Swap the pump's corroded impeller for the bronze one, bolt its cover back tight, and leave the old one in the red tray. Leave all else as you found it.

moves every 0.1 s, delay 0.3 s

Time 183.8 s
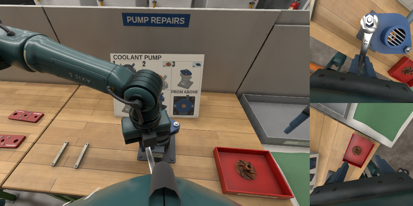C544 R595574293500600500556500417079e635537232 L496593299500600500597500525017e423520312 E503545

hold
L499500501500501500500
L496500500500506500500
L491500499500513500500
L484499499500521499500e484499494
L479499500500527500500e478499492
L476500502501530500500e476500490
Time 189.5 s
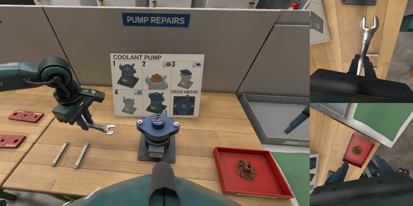C544 R595575293500600500556500417079e635537232 L439599322500600500475500403017e377531279 E503545

L470537484500493501500
L482533491
L493527497500498500500
L499517500
L500509500
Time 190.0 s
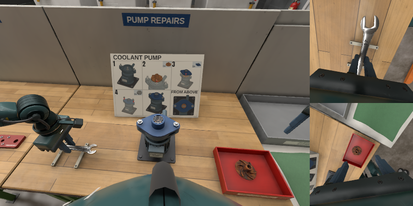C544 R595575293500600500556500417079e635537232 L419621312500600500490500401017e369538261 E503545

hold
hold
hold
L500500500500500500523
hold
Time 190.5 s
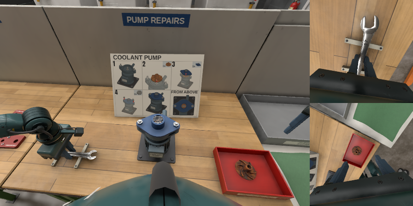C544 R595575293500600500556500417079e635537232 L417629311500600500491500400017e369540262 E503545

hold
hold
hold
hold
L500496500
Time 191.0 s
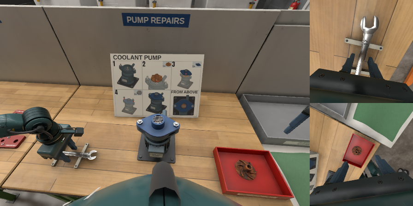C544 R595575293500600500556500417079e635537232 L417629311500600500491500400040e369540262 E503545

L500489500
L500479500500500500504
L501469500
L501462500500500500514
L500457500
L500454500500501500520
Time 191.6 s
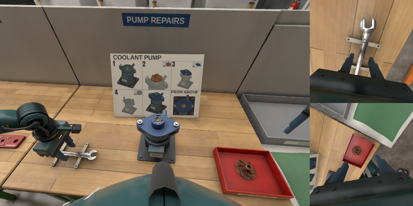C544 R595575293500600500556500417079e635537232 L417623311500600500491500400044e369539260 E503545

L500454500
L500459500500500500514
L500468500
L500480500
L500492500
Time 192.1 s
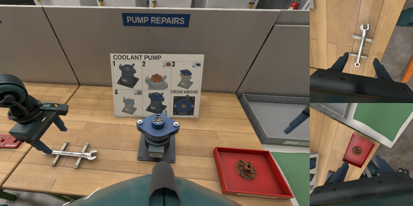C544 R595575293500600500556500417079e635537232 L417599311500600501491501400077e367537254 E503545

hold
hold
hold
hold
hold
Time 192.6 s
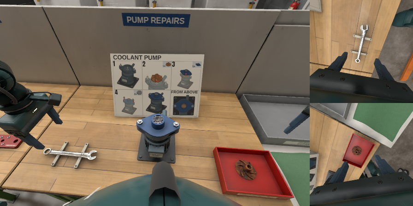C544 R595575293500600500556500417079e635537232 L417592311500600500491500400081e367536253 E503545

hold
hold
hold
hold
hold
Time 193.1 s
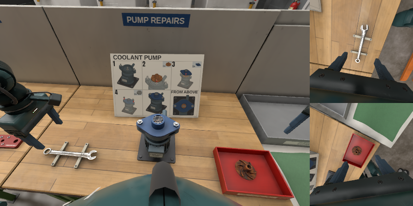C544 R595575293500600500556500417079e635537232 L417592311500600500491500400081e367536253 E503545

done
